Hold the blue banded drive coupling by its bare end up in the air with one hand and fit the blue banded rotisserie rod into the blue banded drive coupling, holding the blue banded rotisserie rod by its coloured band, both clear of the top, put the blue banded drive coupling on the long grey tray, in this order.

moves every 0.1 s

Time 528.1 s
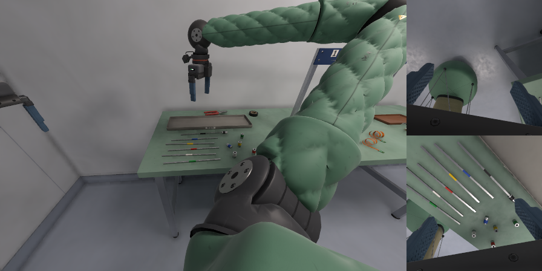C533 R499545402500600500549500587110e617484358 L385546319500600500548500587110e343506201

R501498499500500500460 L500499498
R504503498500501499460
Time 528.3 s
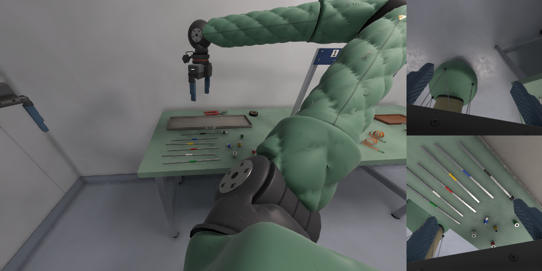C533 R499545402500600500549500587096e617484358 L385546319500600500548500587110e343506201

R509509496499503499460 L501498499
R517518494498506498460 L501498499
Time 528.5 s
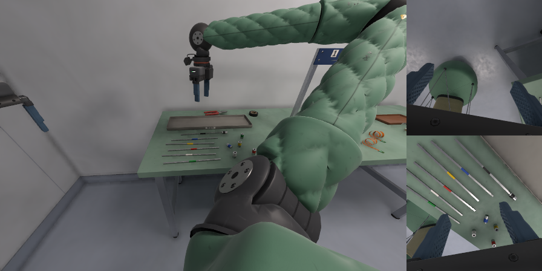C533 R501548401501600499551500586070e618484357 L385546319500600500549500587110e343506201

R524527492497508496460
R528535491496510495500
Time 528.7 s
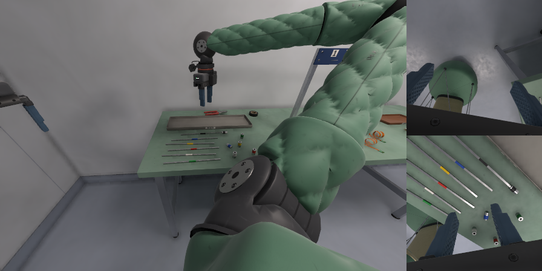C533 R506554400504600496556501583037e620483354 L385546319500600500549500587110e343506201

R528539490495511495500
R529542490495512495500
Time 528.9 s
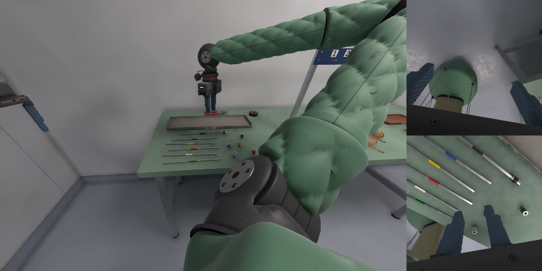C533 R512563398507599492563502578030e621483352 L385546319500600500549500587110e343506201

R528543491496512494500
R526543492496512494500
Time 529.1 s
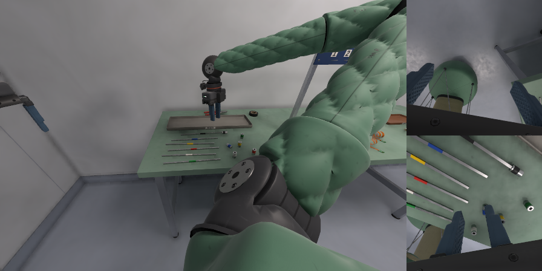C533 R518572397510599488570501572030e622482350 L385546319500600500549500587110e343506201

R524543492495511494500
R520539493496510495500
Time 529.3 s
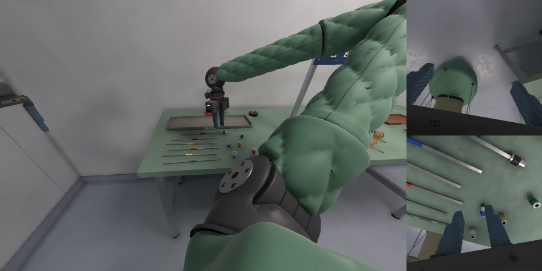C533 R522582395513598484575501566030e621481351 L385546319500600500549500587110e343506201

R516533494497509496500
R512524495498507497500
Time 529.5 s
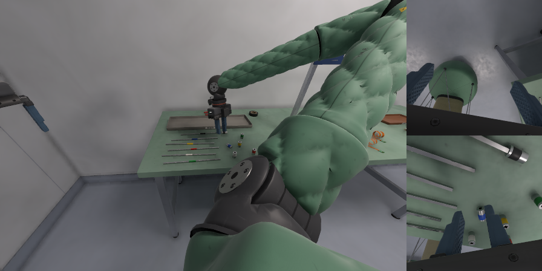C533 R525589394514597481579500561030e620481352 L385546319500600500549500587110e343506201

R509517496499504498500
R505509497499502499500
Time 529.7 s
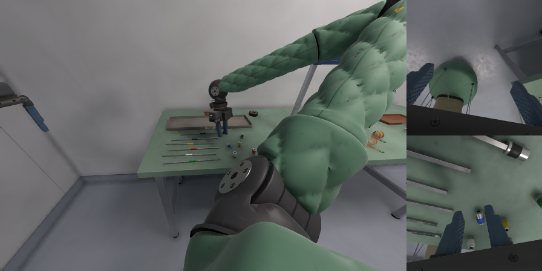C533 R527592394515597480580500559030e619481353 L385546319500600500549500587110e343506201

hold
hold
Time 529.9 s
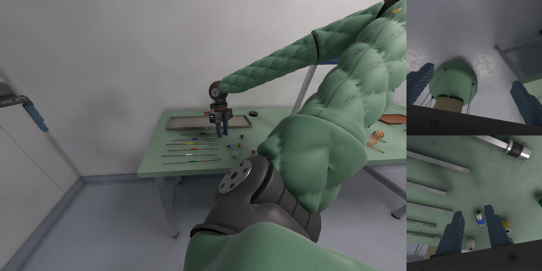C533 R527592393515597479581500559030e619481353 L385546319500600500549500587110e343506201

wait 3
R501497498
hold
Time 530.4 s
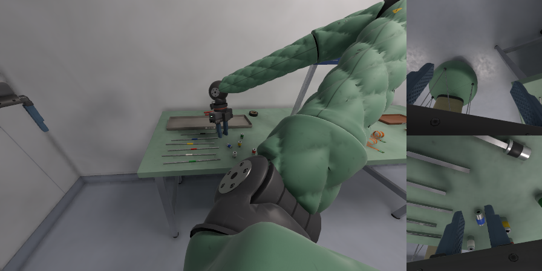C533 R527592393515597479581500559030e619481353 L385546319500600500549500587110e343506201

R500497498
hold
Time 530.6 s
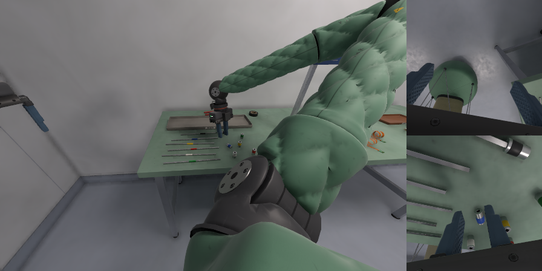C533 R527592393515597479581500559030e619481353 L385546319500600500549500587110e343506201

hold
R505501494
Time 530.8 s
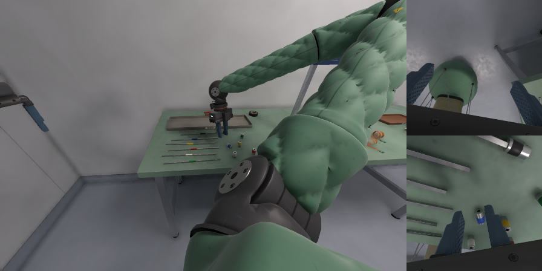C533 R527592393515597479581500559030e619481353 L385546319500600500549500587110e343506201

R510505489
R513510486
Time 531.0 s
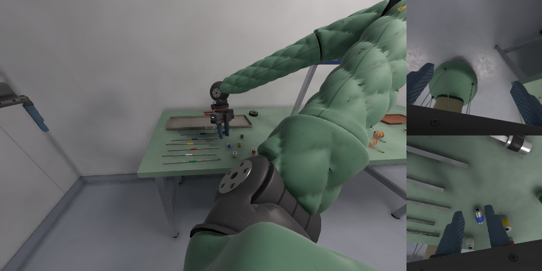C533 R529593391515597479581500559030e620480351 L385546319500600500549500587110e343506201

R512514487
R507515491
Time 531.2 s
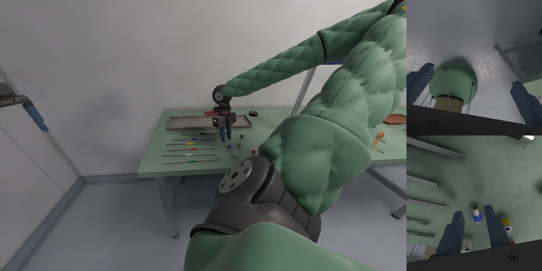C533 R531596389515597479581500559030e620480350 L385546319500600500549500587110e343506201

R503513496
R501511499
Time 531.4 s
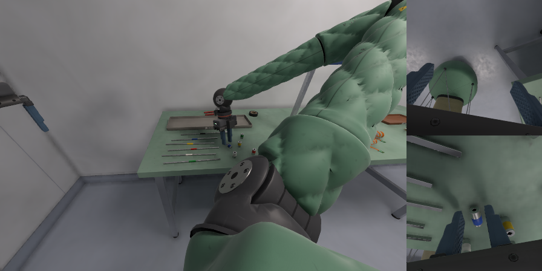C533 R532600388515597479581500559030e620480351 L385546319500600500549500587110e343506201

R500508499
R500504499
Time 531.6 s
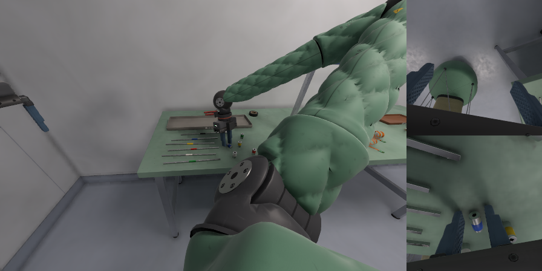C533 R532602388515597479581500559030e620481352 L385546319500600500549500587110e343506201

hold
hold
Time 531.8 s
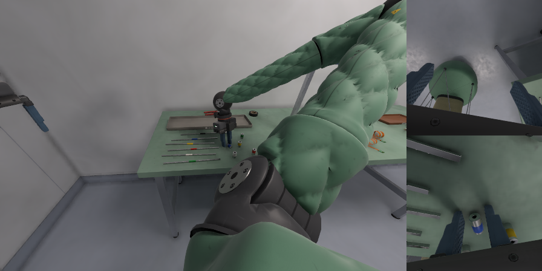C533 R532602388515597479581500559030e619481352 L385546319500600500549500587110e343506201

R501498499501500500470
hold
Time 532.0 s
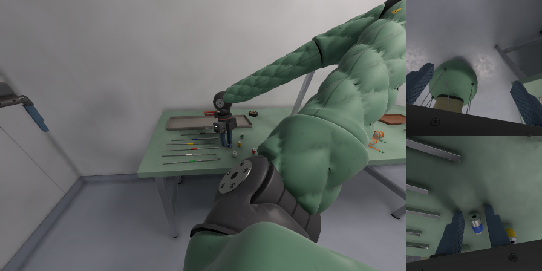C533 R532602388515597480581500559030e620481352 L385546319500600500549500587110e343506201

hold
hold
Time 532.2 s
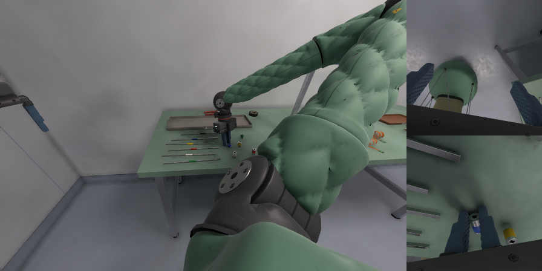C533 R532602388515597480581500559015e620481352 L385546319500600500549500587110e343506201

hold
hold
R500488499
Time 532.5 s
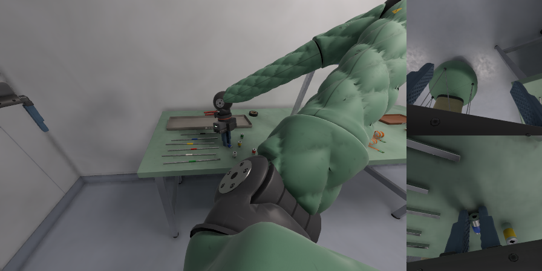C533 R532602388515597480581500559015e620481352 L385546319500600500549500587110e343506201

R499475499
R496460498500499500500
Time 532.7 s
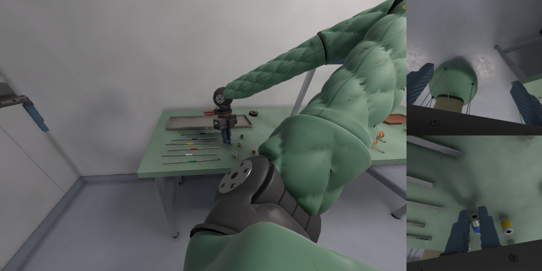C533 R531596388515597480581500559015e620479349 L385546319500600500549500587110e343506200

R491452497500497500500
R480449496500494499500
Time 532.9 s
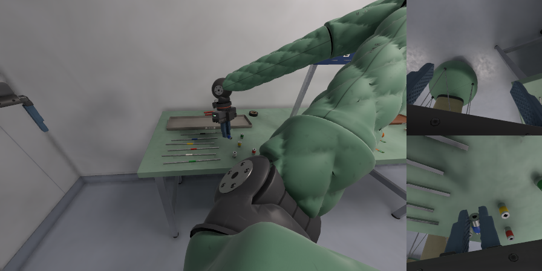C533 R529586388516597481579499561015e621477346 L385546319500600500549500587110e343506201

R470451496499492499500
R460458495499490500500
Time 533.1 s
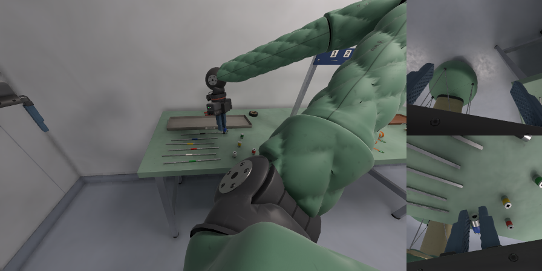C533 R524578387517597481576499565015e620476347 L385546319500600500549500587110e343507201

R454464493499488500500
R450471492500487500500
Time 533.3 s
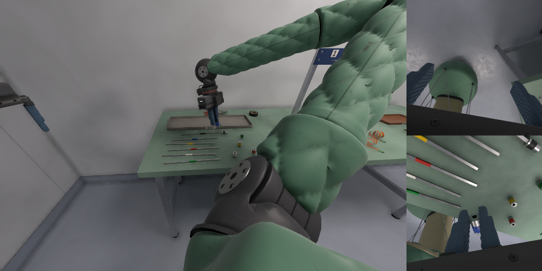C533 R512569386520596483569499573015e616477352 L385546319500600500549500587110e343506201

R447475491499486500500e465508548
R446479491499485501500e460510550
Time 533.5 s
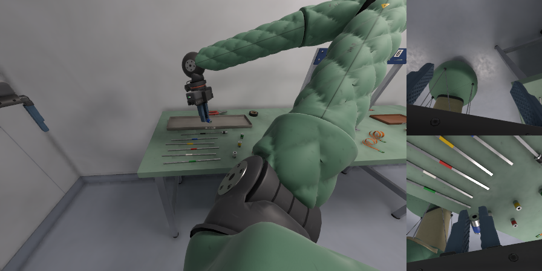C533 R501564384522596484561499579015e610478361 L385546319500600500549500587110e343506201

R446481491499485501500e457510549
R449485492500487501500e455510546
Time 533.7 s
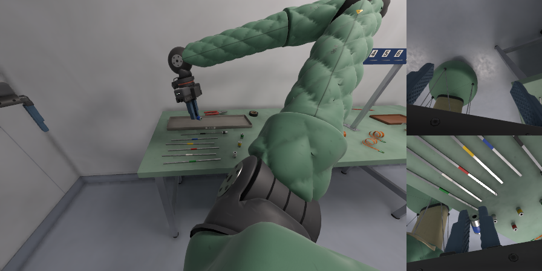C533 R490561383523596486552500585015e602479370 L385546319500600500549500587110e343506201

R453488493500488501500e456516545
R456491493500488500500e456514541
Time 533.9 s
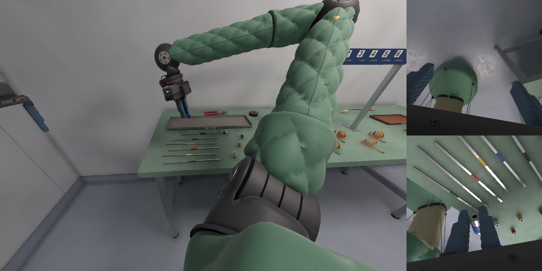C533 R481559382524596489545499589015e594481378 L385546319500600500548500587110e343506201

R458495493499489501500e455512536
R459498493499489501500e452501527
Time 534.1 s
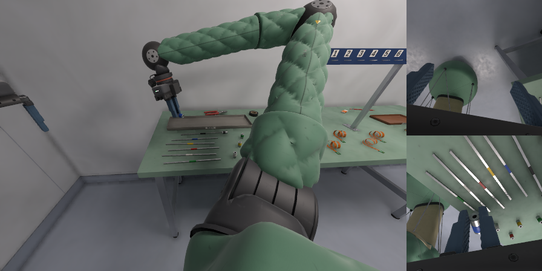C533 R472558380525596490538500593015e586483385 L385546319500600500549500587110e344506200

R459503494500489501500e449490519
R458509493500489500500
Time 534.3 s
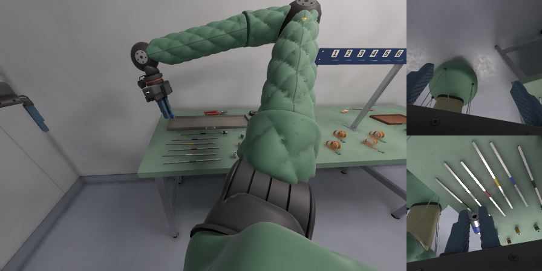C533 R464559379526596492530500595015e576481388 L385546319500600500549500587110e343506200

R457517493500489500500
R459529493500489501500
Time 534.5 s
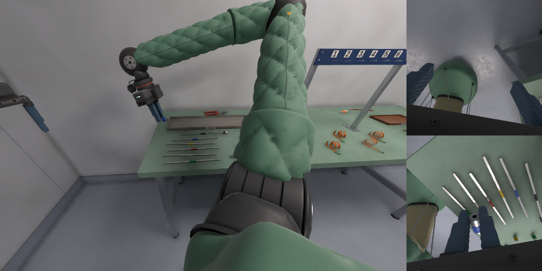C533 R455564378527596494522500597015e565477390 L385546319500600500549500587110e344506201

R463541494500490501500
R473550496500493501500
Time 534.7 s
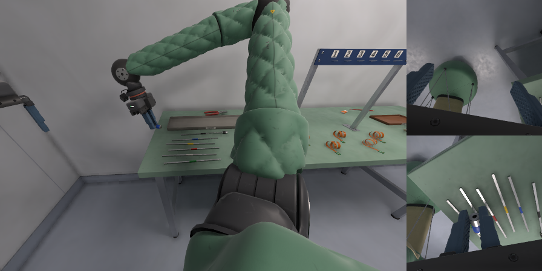C533 R448573377527596496516500599015e554476392 L386546319500600500549500587110e344506201

R481554497500495501500
R490554497500497501500
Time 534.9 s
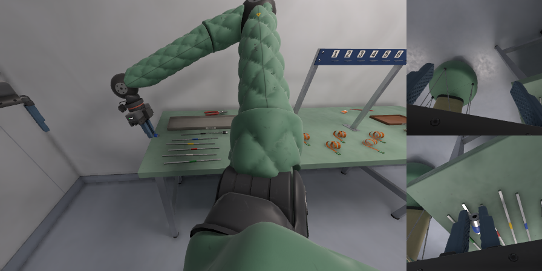C533 R445584377527596497513500599015e546477395 L386546319500600500549500587110e344506201

R495550498
R499541499
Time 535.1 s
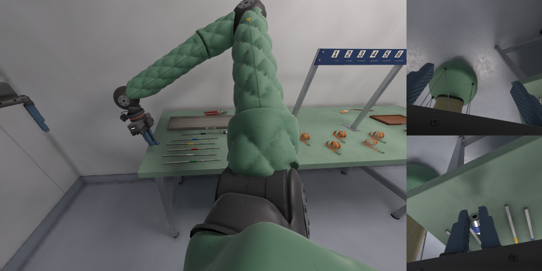C533 R444594377527596497512500599015e540480397 L386546319500600500549500587110e344506201

R500531499
R501519498
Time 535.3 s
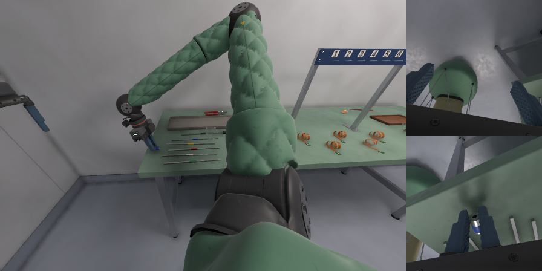C533 R444600377527596497512500599015e537482399 L386546319500600500549500587110e344506200

R501511498
hold
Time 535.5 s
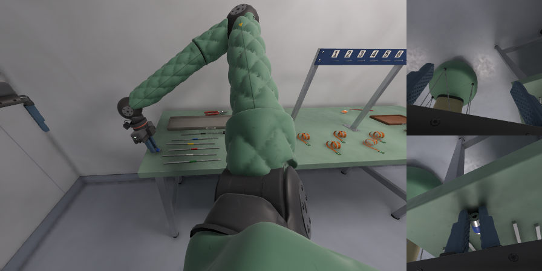C533 R444602376526596497512500599015e536483400 L386546319500600500549500587110e344506200

R500500499
hold
hold
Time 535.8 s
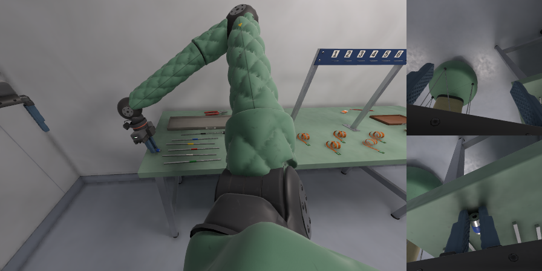C533 R444602377526596497512500599015e535483400 L386546319500600500549500587110e344506201

R501499499500499500514
hold
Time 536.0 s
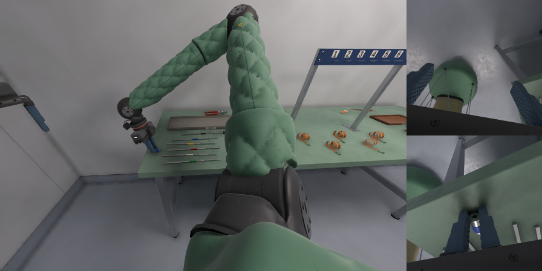C533 R444602377526596497512500599015e535483400 L386546319500600500549500587110e344506201

hold
hold
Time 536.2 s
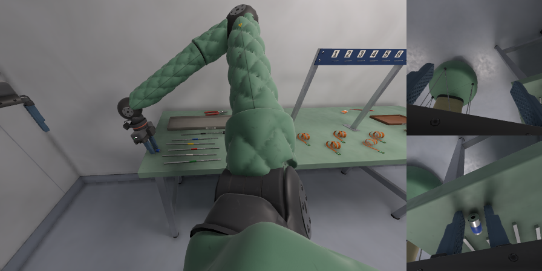C533 R444603377527596497512500599029e535483400 L386546319500600500549500587110e344506201

R501497499 L502499500500500500460
R501491499 L508503507500499499460
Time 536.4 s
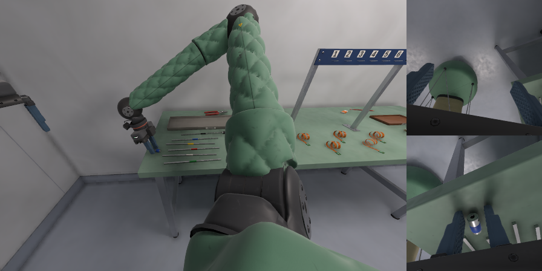C533 R444602377527596497512500599029e536483400 L386546319500600500548500587100e344506201

R501483499 L516508515500497498460
R503474501500500501500 L524514525499496498460
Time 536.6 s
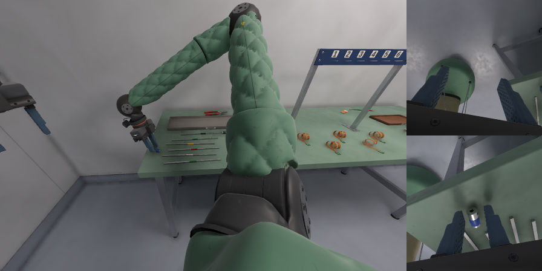C533 R444599377526596497511500599029e537482399 L389548322502600500547500588070e345507205

R508470503500499503500 L530518532499495497460
R519474509500498507500 L534521536499495496500e511510547
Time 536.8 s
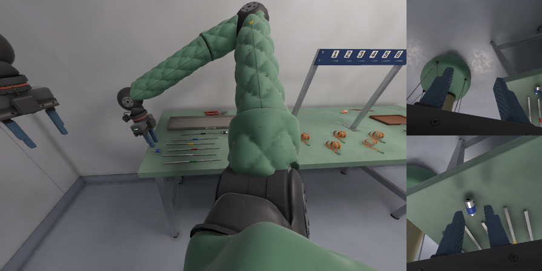C533 R446592378524597497510501599029e543482398 L397553331504600498543500590047e346508213

R529483513500497509492 L533520534500494496500
R530491514500496509500 L530518530500495497500
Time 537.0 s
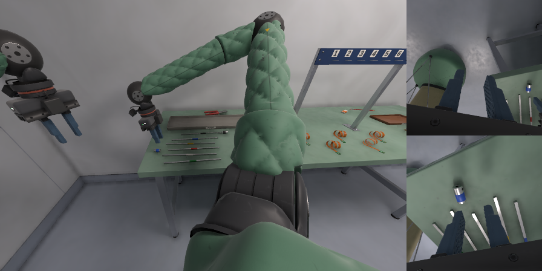C533 R452589381516599497508502600024e557487398 L403557338507600498539499592030e348509221

R525496511501496508500e545531503 L524514525500496498500
R522498510501497507500 L519514521499496497500
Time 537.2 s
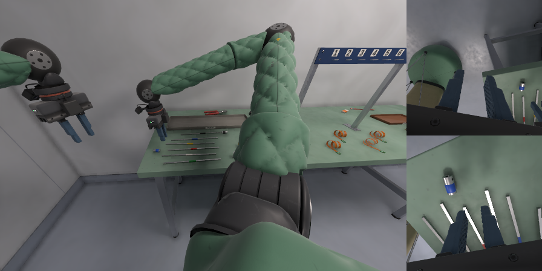C533 R457589383511599498505502600021e568495399 L407560343508600497537499593030e350511227

R521499509501497506500e538528499 L518514520500496497500
R520500509500497506500e533513492 L519514520500496497500
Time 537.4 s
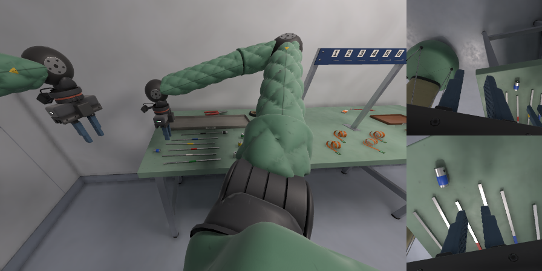C533 R461590385506600498503502600021e578501398 L411564347511599497534499594030e352513233

R519499508500497506500e525494485 L518513518500497498500
R520498508500497506500e522483480 L517513517500496498500
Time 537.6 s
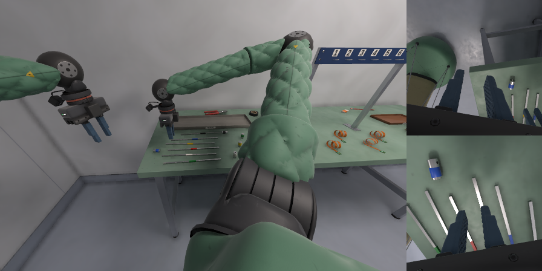C533 R465590387502600498501502600021e584500394 L415567351513599497532499595030e353514237

R523499510501497507500e523473474 L520515520500496498500
R528499513501496509500e524461464 L525520526499495497500
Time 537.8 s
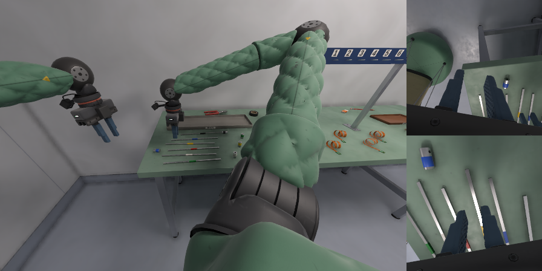C533 R468590389498600498499502600021e589494389 L418569354514599497529499596030e355516242

R533499515500496511500e527461458 L530526532499494495500
R535499516500496511500e533480462 L532529534499492495500
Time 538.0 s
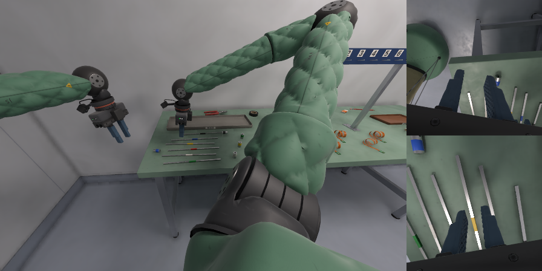C533 R477590393488599498495502600021e596485379 L425576363518598497524499597030e358520250

R533499516501496510500e537502472 L531530533499492495500
R528499513501496509500e536517482 L528528529499493496500
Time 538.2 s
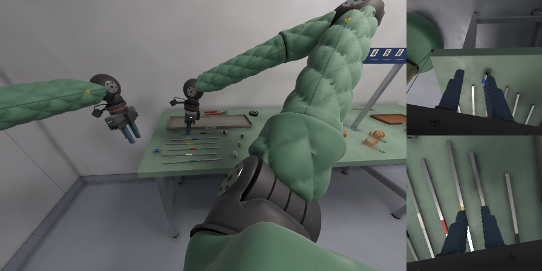C533 R483590397481598498492501600021e604484371 L432583370522598496518500598030e362525257

R522499510500497507500 L523524524499494496500
R516499507500498505500 L516517516500496497500
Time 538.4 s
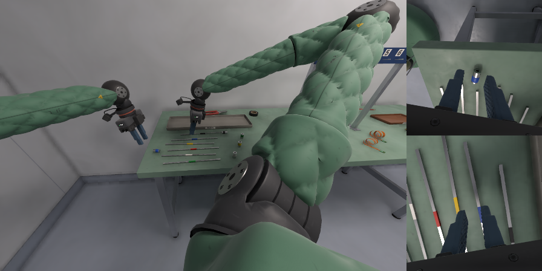C533 R487591399476597497490501600021e610487367 L436588375524597496514500599030e365529262

R510498504500499503500 L509511509500497498500
R505498501 L504504504
